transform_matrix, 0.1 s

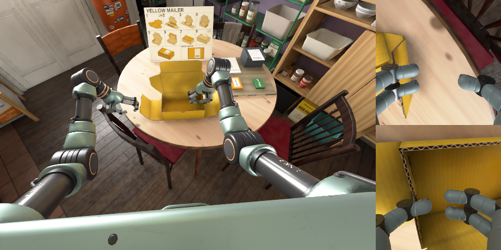R 637 -91 809, 12 29 -95, -1 96 29, 15, tips 0 -17 130, 12 15 130, -12 15 130. L 608 241 805, 6 -43 -90, 3 90 -43, 46, tips 0 32 129, 12 -31 131, -12 -31 131. Base. Camera 119 -3 1395, 54 -4 -84, -8 -100 0
right matrix: -0.993 -0.013 0.121 0.637 0.023 0.958 0.286 -0.091 -0.120 0.287 -0.950 0.809; gripper: 0.015; thumb: 0.000 -0.017 0.130; index: 0.012 0.015 0.130; middle: -0.012 0.015 0.130
left matrix: -0.998 0.033 0.061 0.608 0.004 0.903 -0.430 0.241 -0.069 -0.428 -0.901 0.805; gripper: 0.046; thumb: 0.000 0.032 0.129; index: 0.012 -0.031 0.131; middle: -0.012 -0.031 0.131
base: 0.000 0.000 0.000

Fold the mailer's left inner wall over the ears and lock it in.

right matrix: -0.994 -0.018 0.110 0.637 0.017 0.952 0.306 -0.090 -0.110 0.306 -0.946 0.797; gripper: 0.022; thumb: 0.000 -0.024 0.135; middle: -0.012 0.016 0.130
left matrix: -0.998 0.028 0.060 0.609 0.002 0.921 -0.389 0.211 -0.066 -0.388 -0.919 0.808; gripper: 0.047
